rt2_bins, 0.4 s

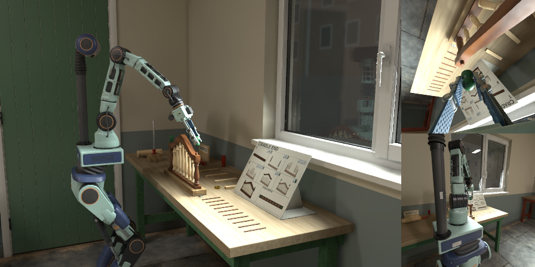R 429 -336 282, 36 -34 -87, 68 73 0, 28. Base. Camera -250 -2065 592, 37 92 -15, 93 -38 0

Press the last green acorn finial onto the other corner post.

0 124 126 124 129 128 126 255 128 128 128
